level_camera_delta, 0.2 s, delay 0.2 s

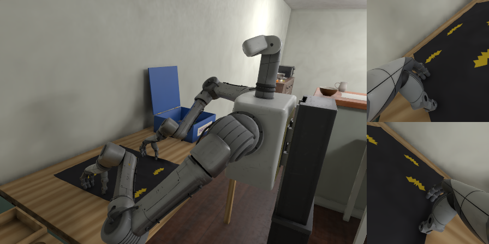R -151 630 1270, -1 100 0, -89 -1 46, 69, tips 12 8 134, 25 94 135, 6 94 135, -11 95 131. L -333 630 932, -1 100 1, 86 1 -51, 70, tips 12 -8 134, 25 -94 136, 7 -94 135, -11 -95 131. Base. Camera 1426, 2 31 95, 100 -7 0

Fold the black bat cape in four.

R501502500500500500501t500501500i500500500m500501500r500500500 L500502500500500499493t500496500i500501500m500501500r500501500 B500500500
